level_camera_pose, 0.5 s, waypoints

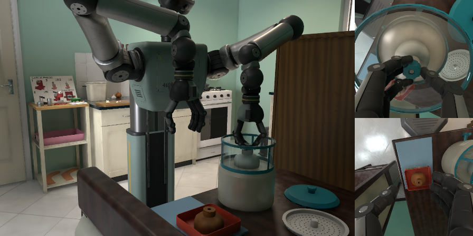R 20 199 920, 0 100 0, 85 0 52, 60, tips 0 -40 145, 23 40 146, 0 38 147, -23 40 146. L 253 285 1034, 0 100 -1, 92 0 -38, 27, tips 0 19 144, 23 -11 144, 0 -25 147, -23 -7 142. Base. Camera 1252, 0 18 98, 100 0 0
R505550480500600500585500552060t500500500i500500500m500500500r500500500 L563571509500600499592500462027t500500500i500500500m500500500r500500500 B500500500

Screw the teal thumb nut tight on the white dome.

Rt500500501 L563571509501600500511500401012t500481492i500501500m500520494r500499500
